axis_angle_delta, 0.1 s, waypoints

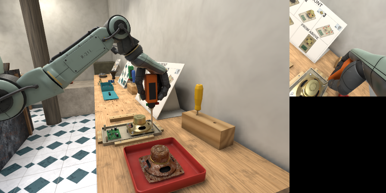R 549 265 160, 0 0 -100, 92 39 0, 34, tips 28 28 148, 26 83 150, 4 80 150, -16 76 146. Base. Camera 514 -308 310, 1 97 -26, 100 -2 -4

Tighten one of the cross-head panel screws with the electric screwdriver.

position: -0.1 0.0 0.8; rotation: 0.02 0.47 -0.88 0.2; gripper: 2.0; thumb: -0.5 3.7 -1.3; index: 0.1 -2.6 -0.9; middle: 0.1 -1.1 -0.4
base: 0.0 0.0 -0.1
